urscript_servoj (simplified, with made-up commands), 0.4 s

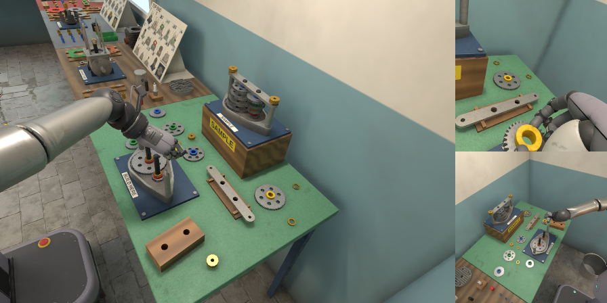R joints 139 60 42 117 64 70 -53, 536 -250 171, 39 23 -89, 49 -87 -2, 13, tips 14 21 91, 14 56 92, 5 38 52, -9 37 47. Torso joints 660. Base. Camera 343 -725 636, 46 59 -67, 83 -54 10
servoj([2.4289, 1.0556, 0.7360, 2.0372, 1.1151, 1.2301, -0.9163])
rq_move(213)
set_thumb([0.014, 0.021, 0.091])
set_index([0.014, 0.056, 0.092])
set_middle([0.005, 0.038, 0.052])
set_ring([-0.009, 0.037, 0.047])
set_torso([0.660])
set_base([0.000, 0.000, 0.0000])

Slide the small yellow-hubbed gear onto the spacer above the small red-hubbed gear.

servoj([2.3716, 0.9522, 0.7664, 2.1801, 1.0862, 1.3391, -0.6324])
rq_move(255)
set_thumb([0.015, 0.033, 0.086])
set_index([0.016, 0.044, 0.086])
set_torso([0.661])
